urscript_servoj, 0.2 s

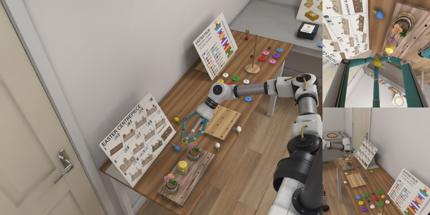R joints 65 78 -85 91 -47 48 1, 553 -288 202, 30 66 -69, -95 29 -14, 23, tips 0 -17 199, 16 9 199, -16 10 199. Torso joints 400. Base. Camera 21 509 1388, 45 -55 -70, -83 -55 -10
servoj([1.1348, 1.3610, -1.4784, 1.5967, -0.8275, 0.8418, 0.0243])
rq_move(221)
set_thumb([0.000, -0.017, 0.199])
set_index([0.016, 0.009, 0.199])
set_middle([-0.016, 0.010, 0.199])
set_torso([0.400])
set_base([0.000, 0.000, 0.0000])

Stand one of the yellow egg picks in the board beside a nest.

servoj([1.0035, 1.3841, -1.4282, 1.7092, -0.7139, 0.7170, -0.4278])
rq_move(243)
set_thumb([0.000, -0.011, 0.197])
set_index([0.005, 0.003, 0.195])
set_middle([-0.005, 0.005, 0.196])
set_base([0.000, 0.000, 0.0001])
